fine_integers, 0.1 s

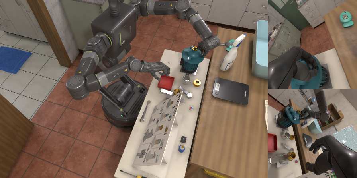R 435 -156 1064, 46 8 -88, 45 84 31, 35, tips 15 22 124, 23 72 126, 6 72 125, -10 40 66, -21 39 59. L 562 229 974, 0 0 -100, 48 -88 0, 6, tips 15 -34 125, 24 -54 125, 7 -56 126, -10 -41 58, -22 -40 53. Base. Camera 708 -831 1976, -33 46 -82, 85 53 -4
43538,-15591,106379,7403,25838,2880,3526,1513,2169,12429,2347,7204,12586,601,7186,12528,-984,3992,6641,-2081,3896,5938,56151,22901,97435,-30445,-7744,75,606,1476,-3442,12454,2392,-5446,12515,678,-5648,12596,-983,-4108,5834,-2160,-4049,5318,0,0,0

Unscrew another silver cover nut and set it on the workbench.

43569,-15603,106358,7402,25843,2876,3571,1526,2114,12454,2343,7199,12588,598,7204,12534,-1067,4000,6600,-2106,3828,5950,56207,22888,97387,-30448,-7747,77,0,1762,-4906,11973,2199,-4962,12342,590,-4660,12107,-983,-4208,5634,-2160,-4149,5118,-1,2,0
